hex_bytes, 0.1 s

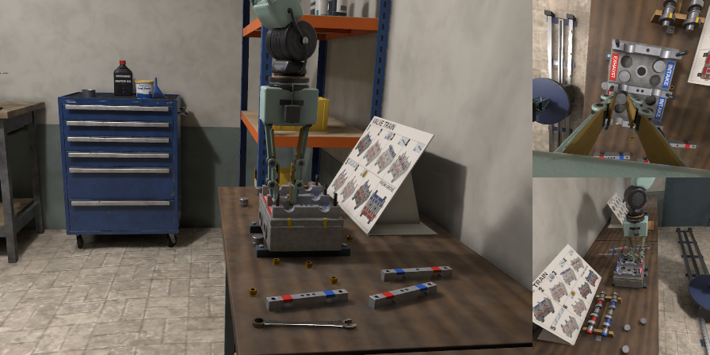R 52 292 1086, 0 100 0, 99 0 13, 26. Base. Camera 427, 1 23 97, 100 -3 0

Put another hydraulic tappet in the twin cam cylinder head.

801801836800800800E63800800800
